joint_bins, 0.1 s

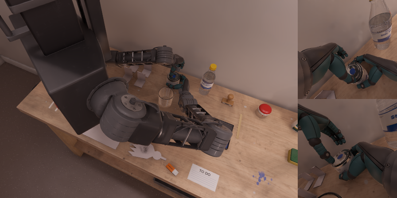R joints 57 32 -111 81 -112 -22 -111, 482 31 32, -17 90 -39, 98 20 2, 63, tips 18 6 124, 22 84 125, 5 84 125, -12 84 121. L joints 19 8 -45 104 -14 -93 59, 497 34 97, 1 1 -100, -96 -28 -1, 81, tips 15 1 124, 21 -95 126, 4 -95 125, -12 -96 122. Torso joints 501. Base. Camera -51 -495 979, 31 44 -84, 82 -57 0

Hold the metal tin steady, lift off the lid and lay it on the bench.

128 128 128 128 128 128 128 129 128 128 128 128 128 128 128 128 128 128 128 128 128 128 128 128 128 128 128 215 128 128 128 128 128 128 128 128 128 128 128 128 128 128 128 128
